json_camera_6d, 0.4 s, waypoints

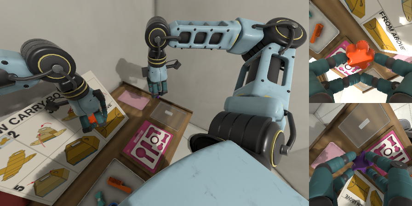R 8 -49 460, 0 64 77, 31 73 -61, 15, tips 19 -15 129, 19 16 130, -19 19 130, -19 -20 131. L -187 55 378, 7 61 79, -31 -74 60, 38, tips 19 27 112, 19 -27 112, -19 -6 108, -19 6 108. Base. Head -38 50. Camera 525, 0 -64 -77
{"right": {"position": [0.008, -0.049, 0.460], "rotation": [0.951, -0.240, 0.196, 0.310, 0.731, -0.608], "gripper": 0.015, "thumb": [0.019, -0.015, 0.129], "index": [0.019, 0.016, 0.130], "middle": [-0.019, 0.019, 0.130], "ring": [-0.019, -0.020, 0.131]}, "left": {"position": [-0.187, 0.055, 0.378], "rotation": [-0.950, 0.279, -0.140, -0.305, -0.737, 0.602], "gripper": 0.038, "thumb": [0.019, 0.027, 0.112], "index": [0.019, -0.027, 0.112], "middle": [-0.019, -0.006, 0.108], "ring": [-0.019, 0.006, 0.108]}, "base": [0.000, 0.000, 0.000], "head": [-0.665, 0.874]}

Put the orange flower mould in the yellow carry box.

{"right": {"position": [0.008, -0.048, 0.459], "rotation": [0.951, -0.241, 0.195, 0.310, 0.732, -0.607], "gripper": 0.000, "thumb": [0.019, -0.010, 0.127], "index": [0.019, 0.006, 0.126], "middle": [-0.019, 0.005, 0.126], "ring": [-0.019, -0.005, 0.126]}, "left": {"position": [-0.188, 0.055, 0.378], "rotation": [-0.950, 0.280, -0.139, -0.305, -0.738, 0.601], "gripper": 0.023, "thumb": [0.019, 0.024, 0.111], "index": [0.019, -0.022, 0.110], "middle": [-0.019, -0.004, 0.106], "ring": [-0.019, 0.004, 0.106]}, "base": [-0.033, 0.109, 0.114], "head": [-0.664, 0.874]}
